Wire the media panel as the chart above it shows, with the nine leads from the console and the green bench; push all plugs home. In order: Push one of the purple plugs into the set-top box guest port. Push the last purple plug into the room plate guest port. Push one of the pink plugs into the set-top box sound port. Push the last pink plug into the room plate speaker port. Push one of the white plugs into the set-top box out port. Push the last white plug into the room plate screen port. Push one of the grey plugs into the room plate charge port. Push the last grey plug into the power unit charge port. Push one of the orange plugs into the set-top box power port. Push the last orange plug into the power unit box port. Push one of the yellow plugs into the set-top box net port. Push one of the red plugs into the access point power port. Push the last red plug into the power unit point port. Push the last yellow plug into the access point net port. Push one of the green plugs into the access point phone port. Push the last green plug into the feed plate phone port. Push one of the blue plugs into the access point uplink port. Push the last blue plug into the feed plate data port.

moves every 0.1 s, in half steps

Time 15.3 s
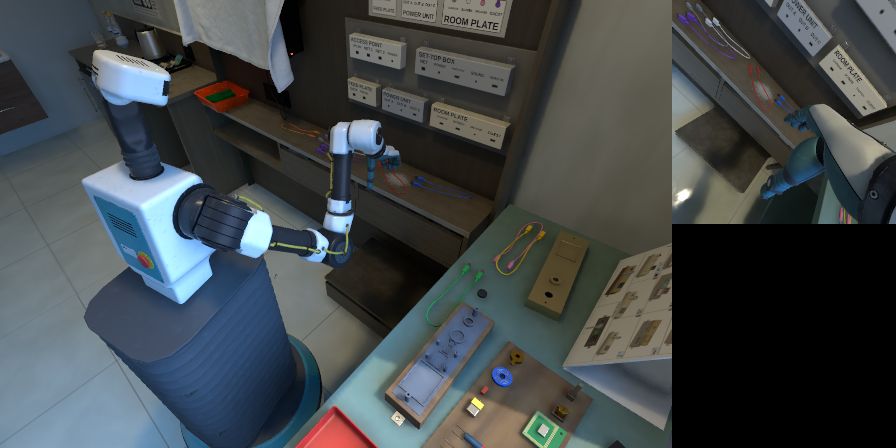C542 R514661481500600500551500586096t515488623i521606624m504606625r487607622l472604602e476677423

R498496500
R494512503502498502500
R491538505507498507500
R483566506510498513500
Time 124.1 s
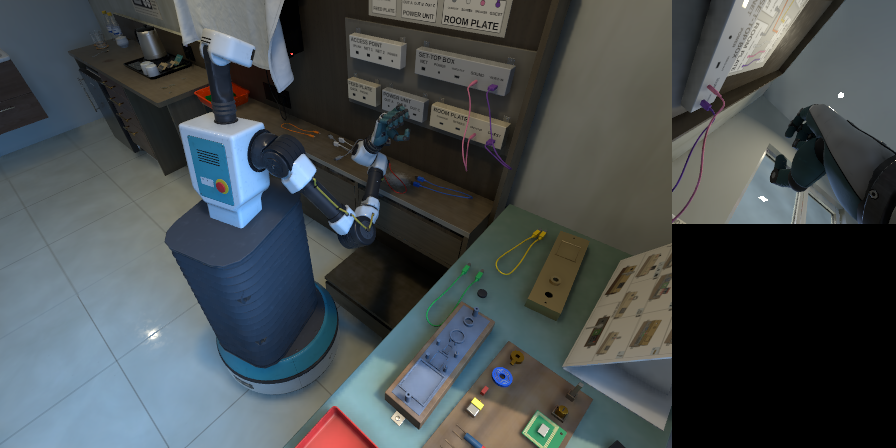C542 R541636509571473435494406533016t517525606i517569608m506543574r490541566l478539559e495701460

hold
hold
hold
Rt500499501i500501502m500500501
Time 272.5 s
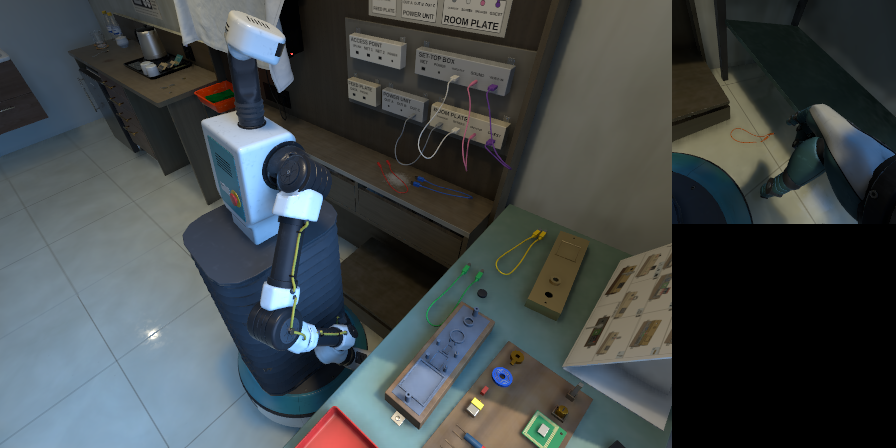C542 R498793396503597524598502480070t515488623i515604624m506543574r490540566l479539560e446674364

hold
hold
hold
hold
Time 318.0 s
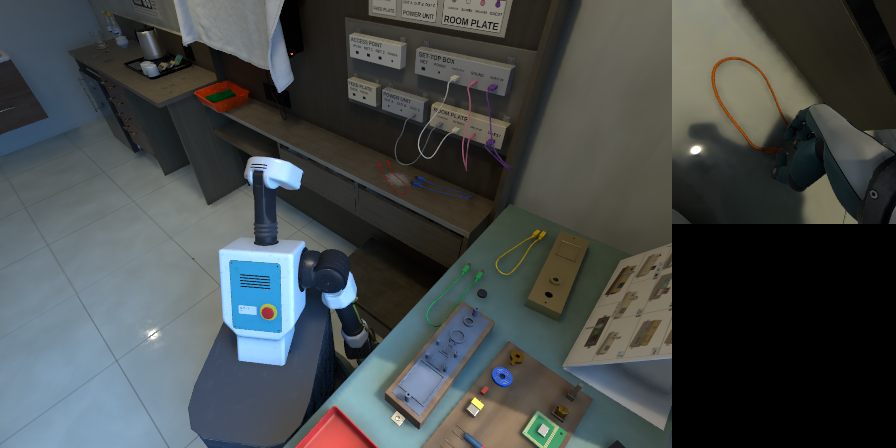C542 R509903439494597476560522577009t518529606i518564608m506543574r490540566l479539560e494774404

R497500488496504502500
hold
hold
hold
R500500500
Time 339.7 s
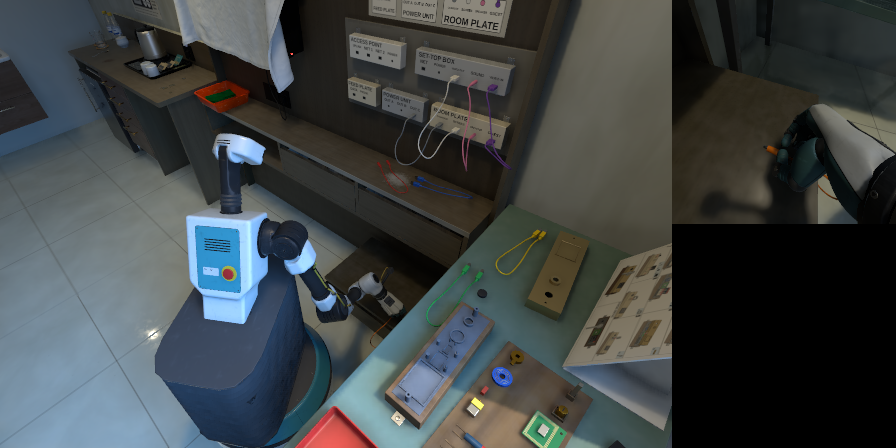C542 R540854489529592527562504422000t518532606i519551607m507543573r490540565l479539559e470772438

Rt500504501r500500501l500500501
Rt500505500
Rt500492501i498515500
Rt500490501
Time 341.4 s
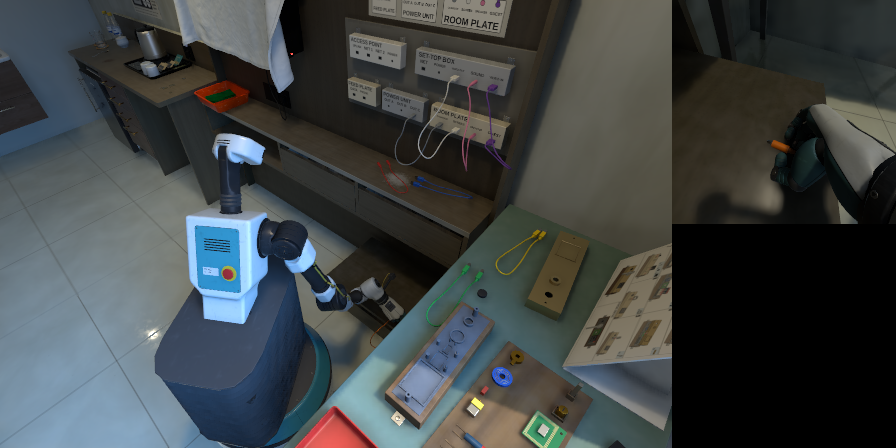C542 R542865489531591526558504419012t518527607i518566607m507543575r490540566l478539560e469773450

hold
Ri500502502
Rt500505500i500497502
hold
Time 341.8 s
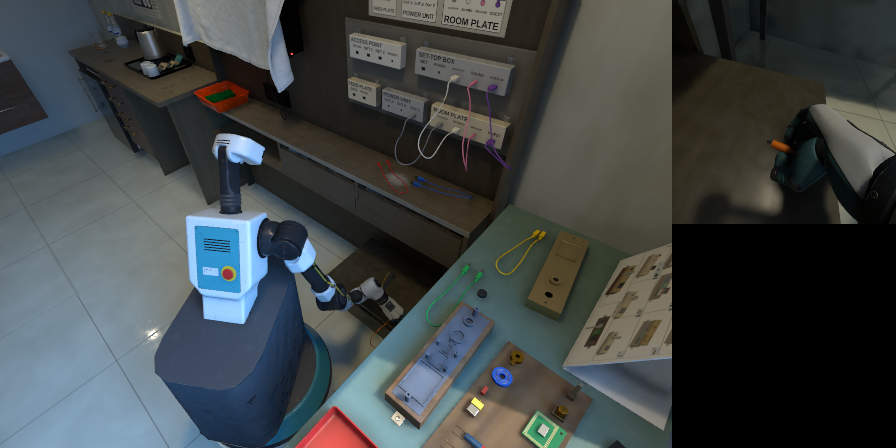C542 R542865489531591526558503419012t518528606i518566607m507543575r490540566l478539560e469773450

R498500500i500496501
Rt500502500i500496501
Ri501496501
Rt500502500i501496501
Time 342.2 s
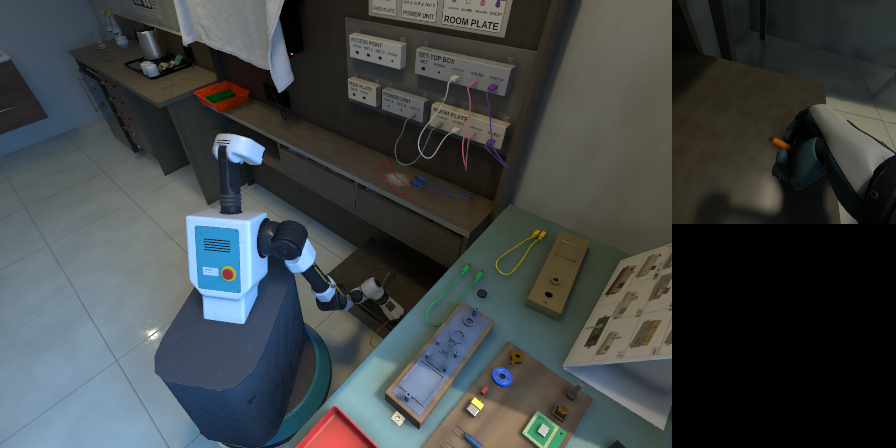C542 R542865489531591526558503419005t518532607i518562607m507543575r490540566l478539560e469773450

Rt500502500i500496501
Rt500503500i500496501
Rt500498500i500500501
Rt500500499i500499499m500500499r500500499l500500499
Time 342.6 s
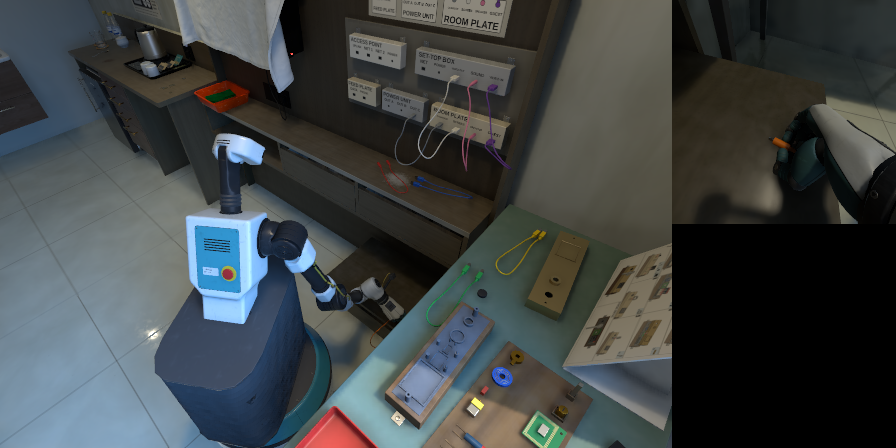C542 R542865489531591526558503419002t518534607i519558608m507543575r490540566l478539560e469773450

Rt500503498i500497498m500500497r500500497l501500497
Rt500506497i500495498
Rm500500497r500500497l501501497
Rm500500497r500500497l501500498
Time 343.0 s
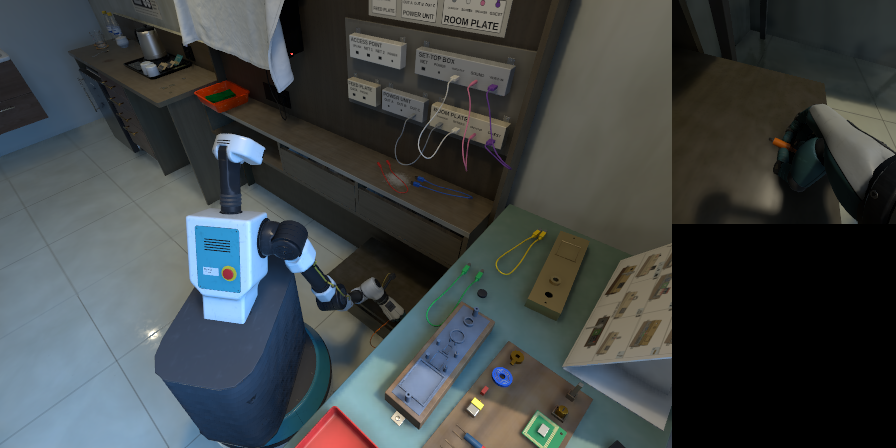C542 R542865489531591526558504419000t518535605i519557606m507543572r490540563l479539557e469773450

Rt501505498i501496499m500500497r500500497l500500498
Rm500500497r500500497l500500498
Ri501495499m500500497r500500497l500500498
hold
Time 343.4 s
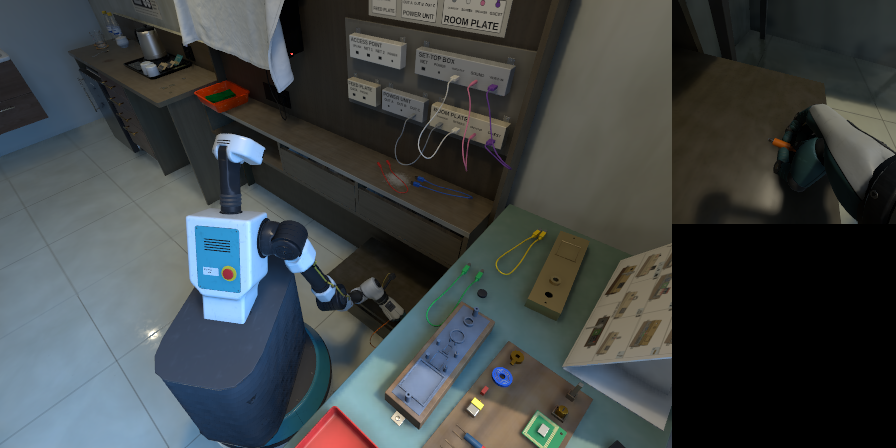C542 R542865489531591526558504419000t518535605i519557606m507543568r490540560l479540554e469773450

R498494500m500500497r500501497l500501498
R498486498
R498472498
R498456496t500504499i500496498m500501498r499501499l500501499
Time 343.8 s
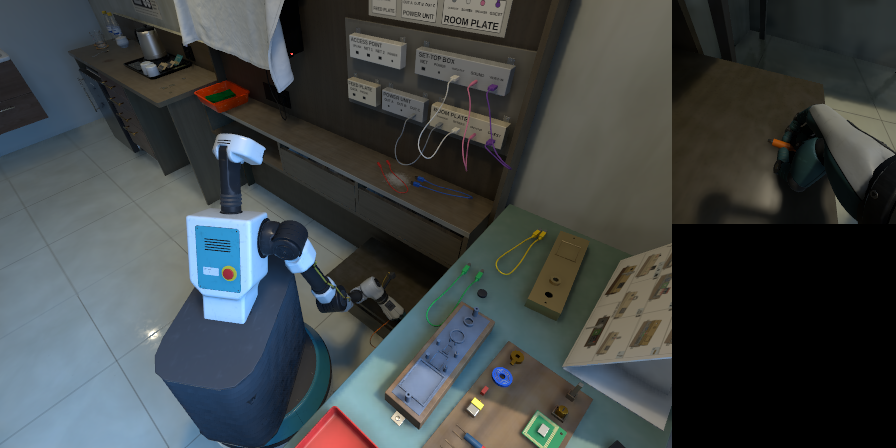C542 R542863489531591526558504419000t518535605i519557608m507543565r490541557l479541552e469773447

R496450496t500502500i500498499m500501499r499502500l500501500
R495452494m500501501r500501501l500500501
R496464496t501503499i501497498
Rt501503499m500500502r500500501l501499501
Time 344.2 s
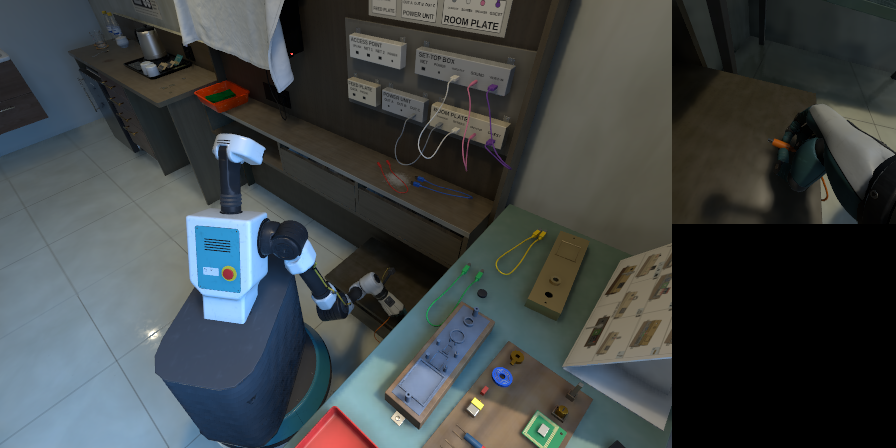C542 R541855489531591526558504419001t517535606i519557608m507545565r490542558l478541552e470772439

Ri500497499r500500501l501500501
R500496500
Rm500500501r500500501l500500501
hold
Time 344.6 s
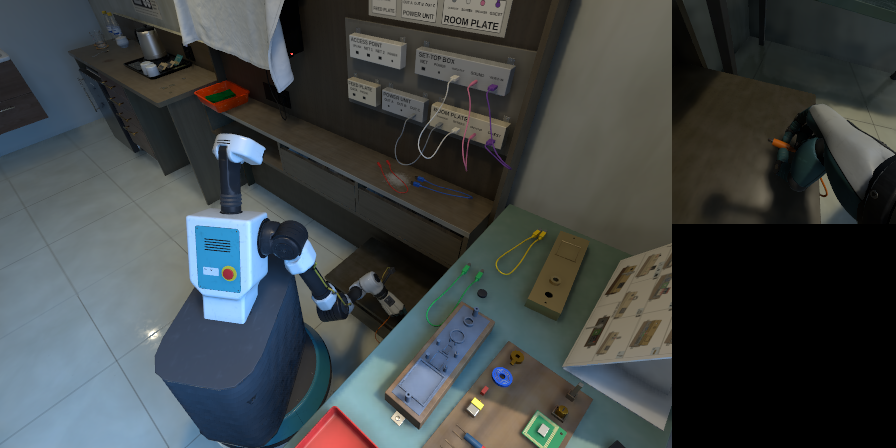C542 R541854489531591526558504419001t518535606i518557608m507544566r490542559l479541553e470772439

hold
hold
hold
R513486472486500498500t500505498i501495497
R528474442471502495500t501507497i502493496m500500499r500500499l500500499
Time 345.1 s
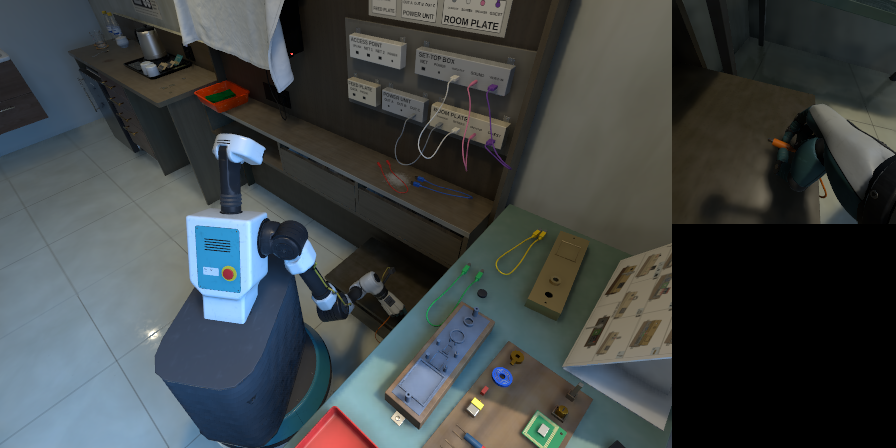C542 R542854487531592523558501419001t518535606i518557608m507544567r490542559l478541554e471772439

R541460417459502493500m500500498r500501498l500501498
R544450406452500489500i501493496m500500497
R545436402446496486500r500501498l500501498
R542426409444492484500t501508496i501492495
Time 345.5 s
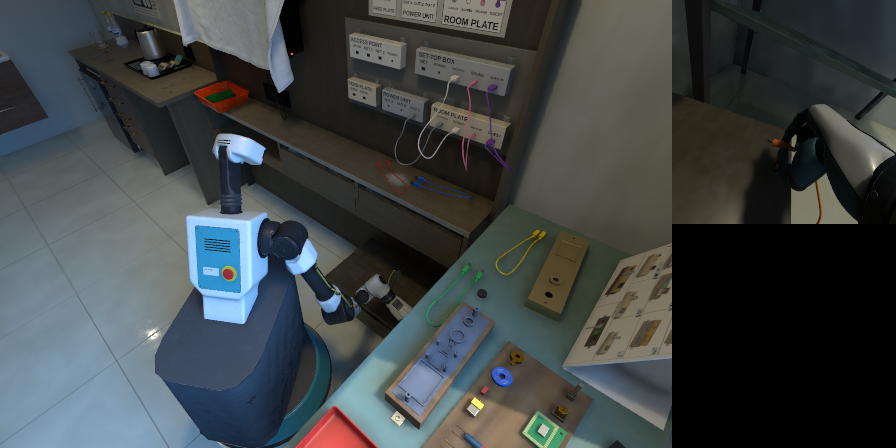C542 R551844467538592493558471423000t518535606i519556607m507544564r490543557l478542552e476769433

R535412421441490481500t501510495i502490494m500501499
R527406437443486478500t501511495i502489494
R517396456443482476500t502513494i503488493
R509392473445478474500t502514493i503487492
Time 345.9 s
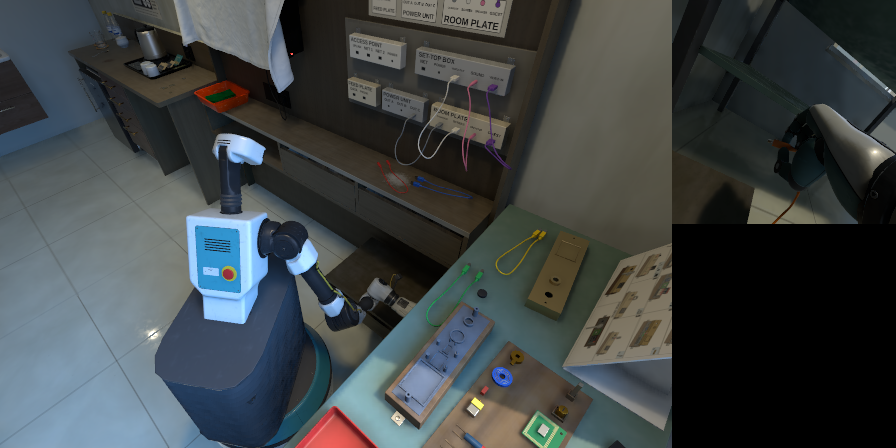C542 R558825453552577463557436448000t517536606i519556607m507545563r490543556l478542551e479765425

R496388496448476472500t503515492i503487491r499500499
R483384514454474469500
R472384533460472468500
R461388547466474468500
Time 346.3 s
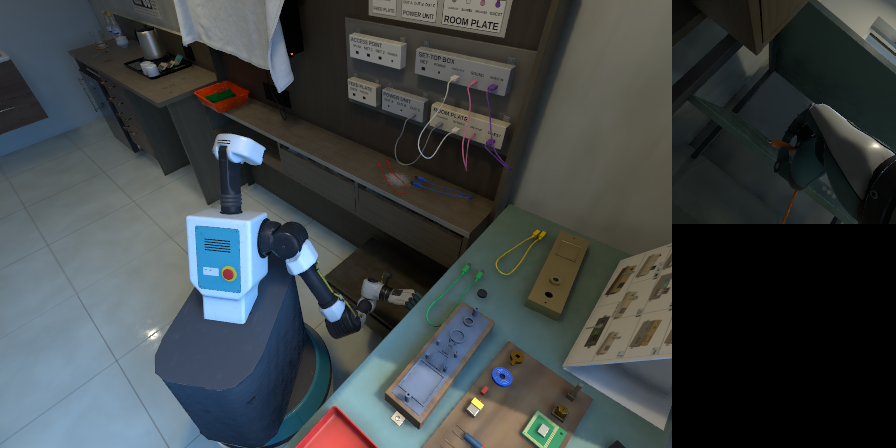C542 R556802454573550453548414483000t517536606i519556607m507545563r490543556l478542551e480761417

R450390558474474467500
R445396561482476468500
R441398561491480471500
R439400563497482470500
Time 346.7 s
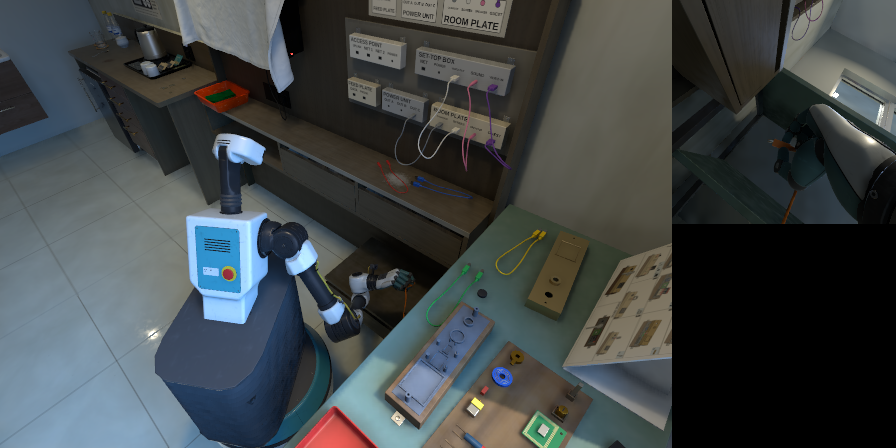C542 R546779467588526460530404502000t518536606i519556607m507545563r490543556l478542551e479760413

R439398563503484472500
R438398559507486473500
R438392555513490474500
R442390553519492474500
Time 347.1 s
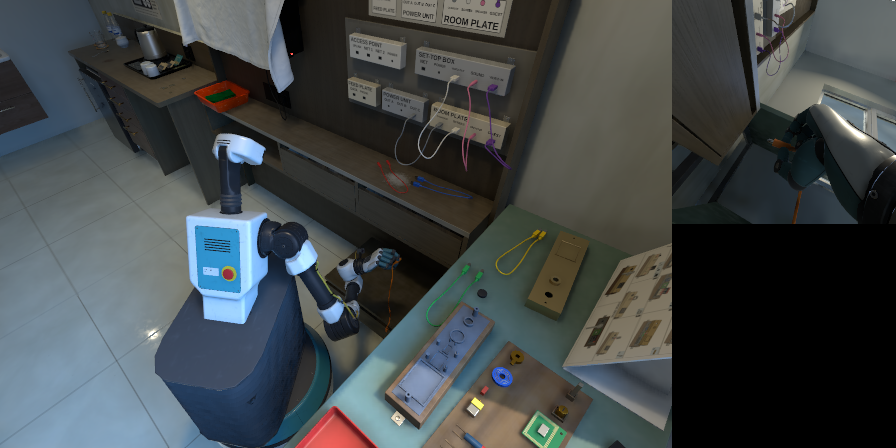C542 R535761478594512469513401501000t518536606i519556607m507545563r490543556l478542551e479762416

R445386549525494475500
R447382544530496477500
R450378538534498480500
R455376531538500484500
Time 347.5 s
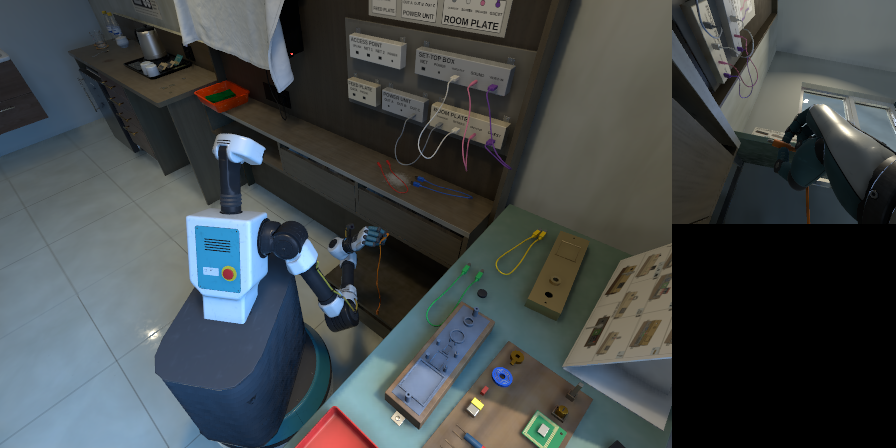C542 R523735489596502473496402479000t518536606i519556607m507545563r490543556l478542551e479766428

R462370522545500485500
R467366514549500488500
R472364505555498490500t502512494i503488493
R480366498558496493500t502510495i502490494
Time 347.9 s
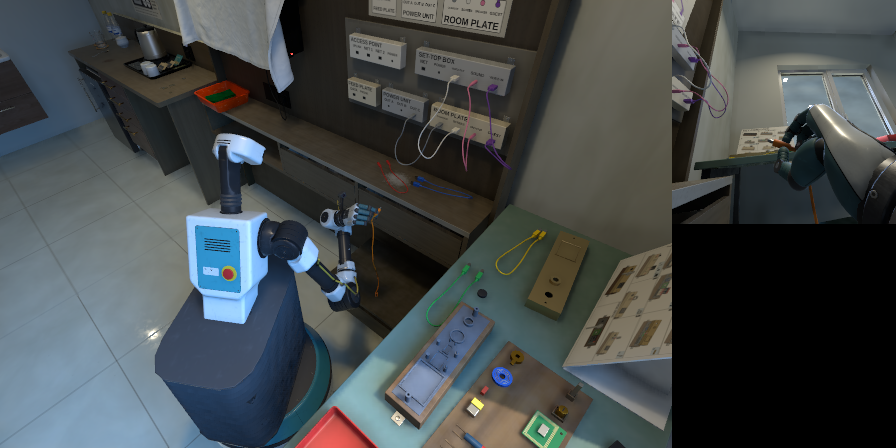C542 R516708492596504474489416447000t517536606i519556607m507545563r490543556l478542551e481768450

R487368489560492495500t502509496
R490370481560490495500t501507497i501492496
R495374474560486495500t501509496i502491495
R499382470560484497500t501511495i502490494
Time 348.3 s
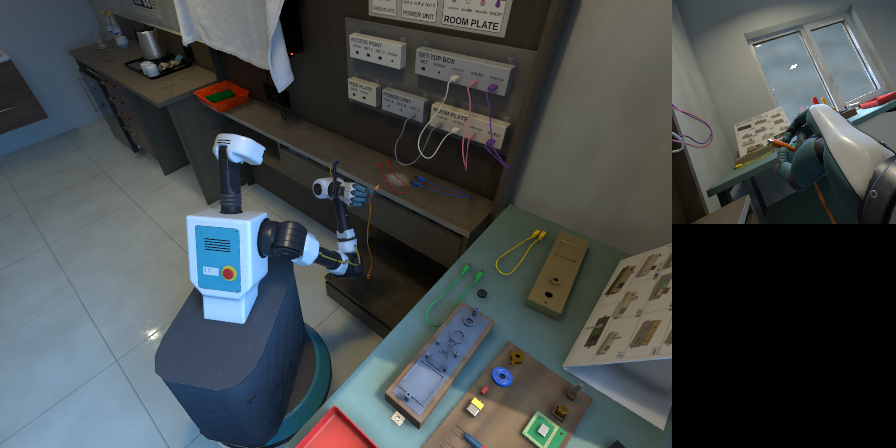C542 R515686490598510482491441419000t517535606i519556607m507545563r490543556l478542551e485758480

R500398468552484496500t502513493i503488492
R501418472542486495500t503514492i503487491
R500452482524492495500t503515492i503486491
Rt502510495i502490494
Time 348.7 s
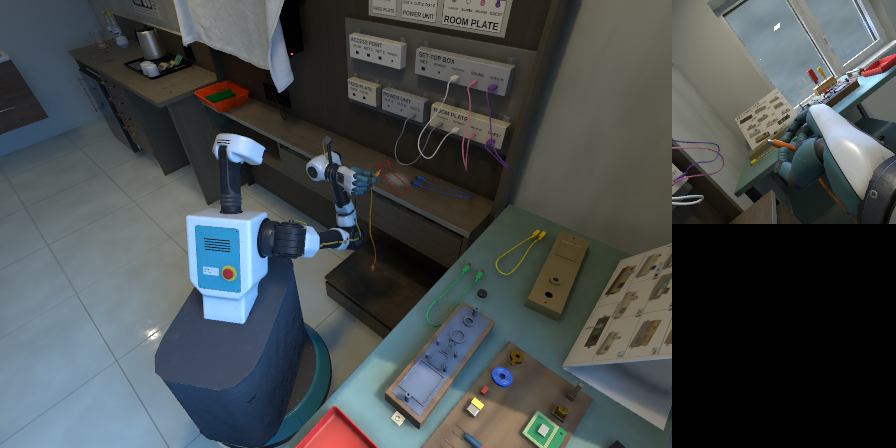C542 R515667485599512496500473404000t517536606i519555607m507545563r490543556l478542551e487743498

R498494498t501506498i501494497m500500499
hold
hold
Rt502507497
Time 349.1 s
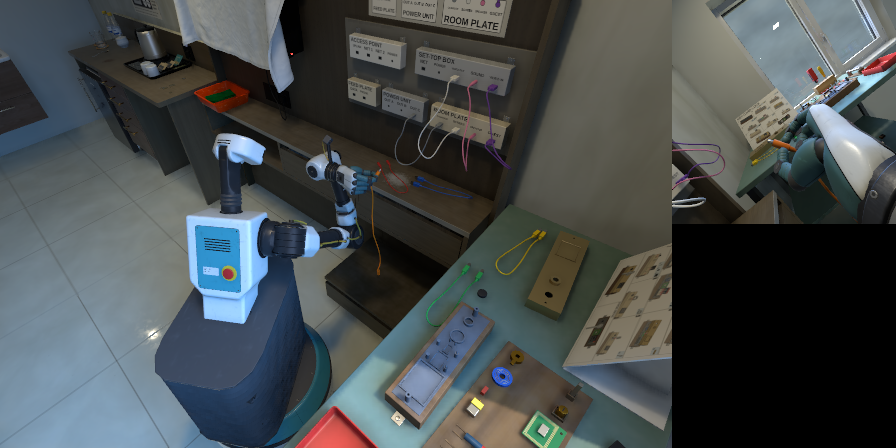C542 R516666485599512496500473404000t517535607i519556607m507545562r490543556l478542551e488743498

hold
R496496498
hold
hold
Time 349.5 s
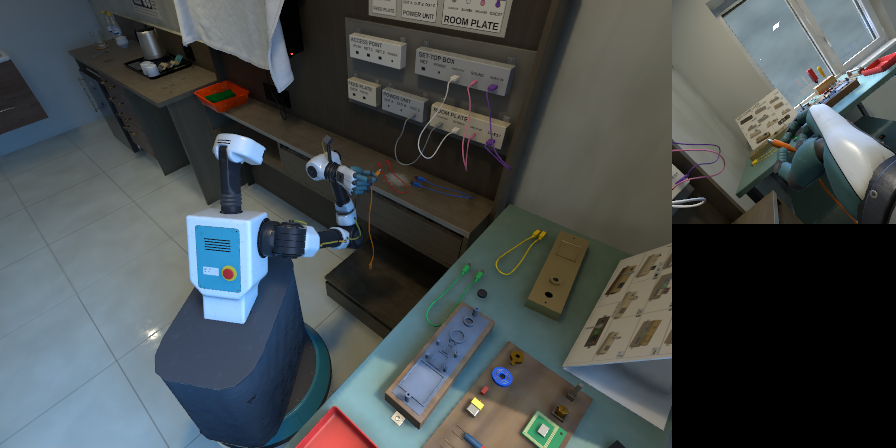C542 R515666485599511496500473404000t518535607i519556607m507545562r490543556l478542551e487743499

hold
hold
hold
hold
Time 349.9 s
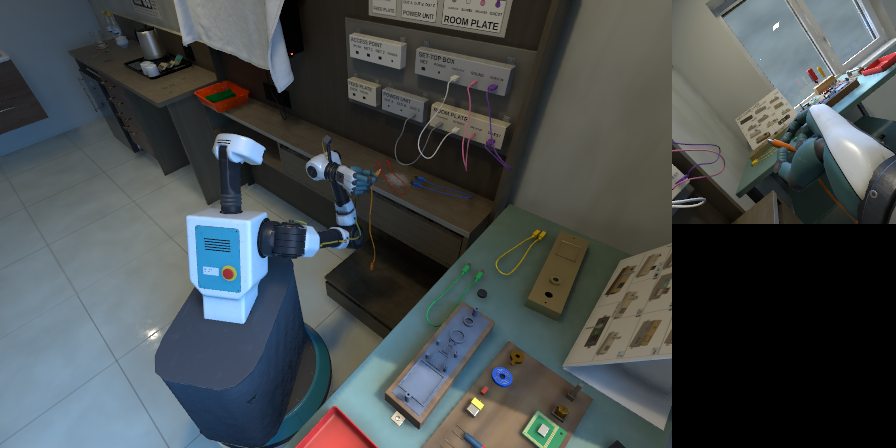C542 R515666485599511496500473404000t518535607i519556607m507545562r490543556l478542551e487743499

hold
hold
hold
hold
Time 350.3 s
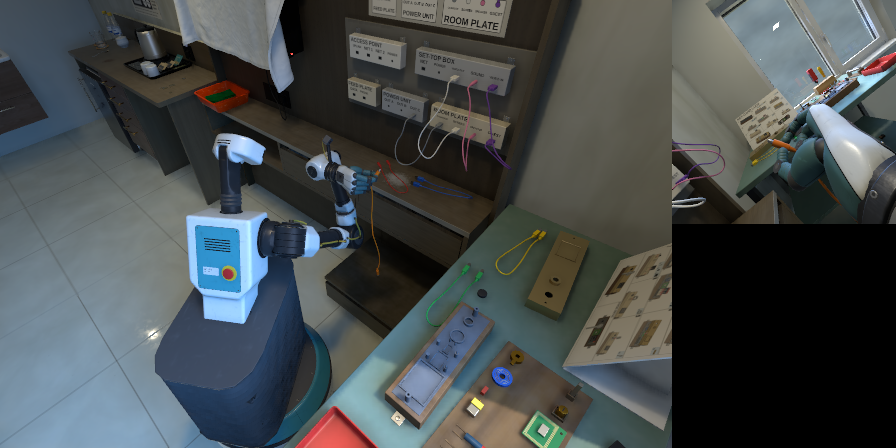C542 R515666485599511496500473404000t518535607i519556607m507545562r490543556l478542551e487743499

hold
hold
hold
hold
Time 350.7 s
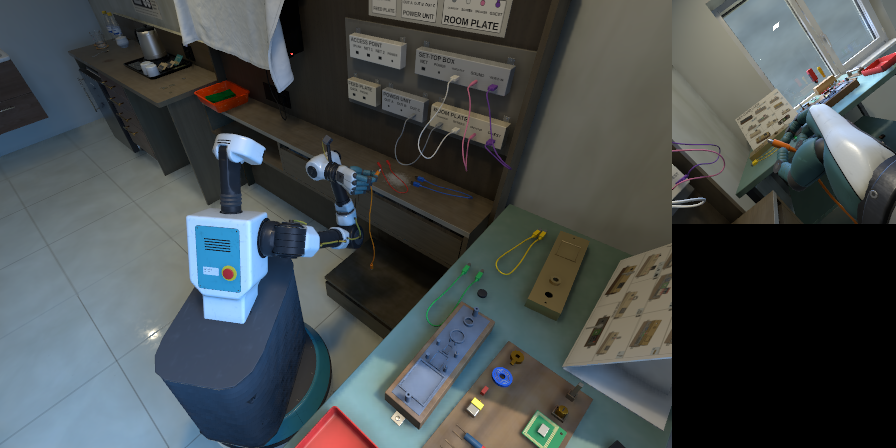C542 R515666485599511496500473404000t518535607i519556607m507545562r490543556l478542551e487743499

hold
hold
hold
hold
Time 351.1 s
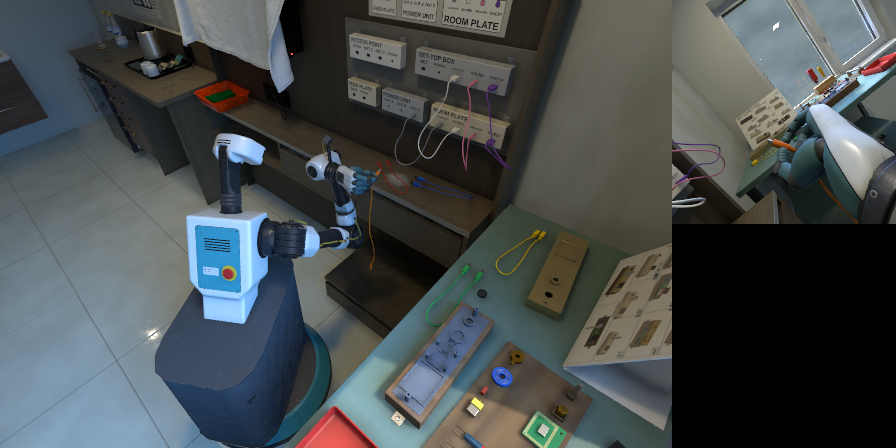C542 R515666485599511496500473404000t518535607i519556607m507545562r490543556l478542551e487743499

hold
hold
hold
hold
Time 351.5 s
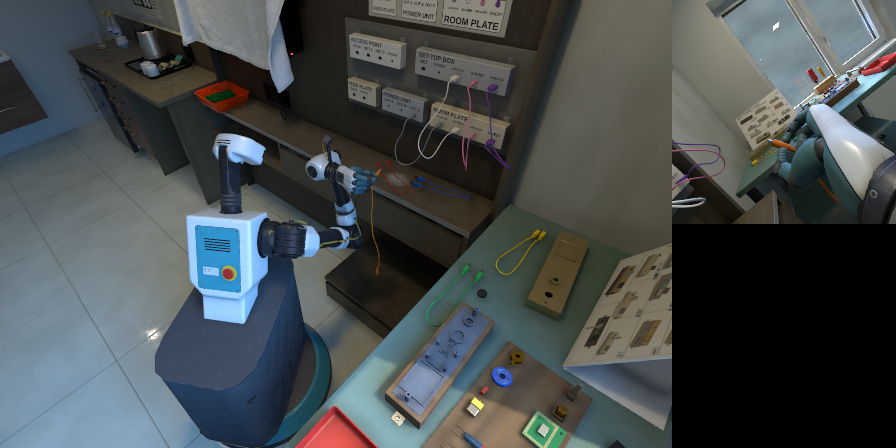C542 R515666485599511496500473404000t518535607i519556607m507545562r490543556l478542551e487743499

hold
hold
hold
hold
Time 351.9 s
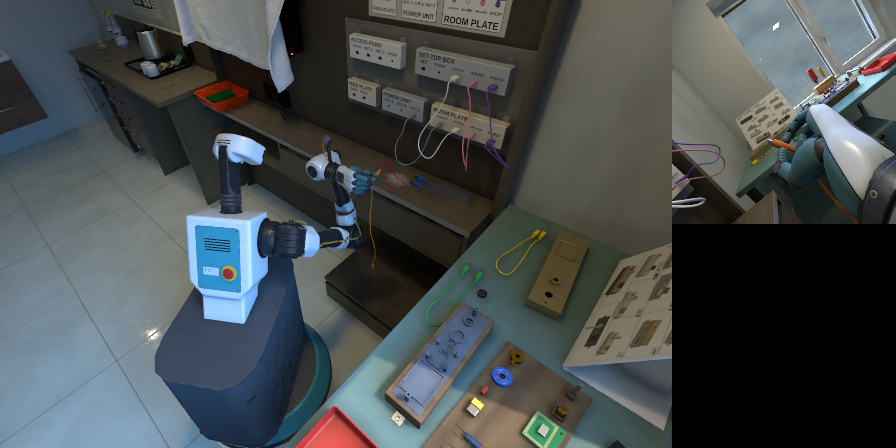C542 R515666485599511496500473404000t518535607i519556607m507545562r490543556l478542551e487743499

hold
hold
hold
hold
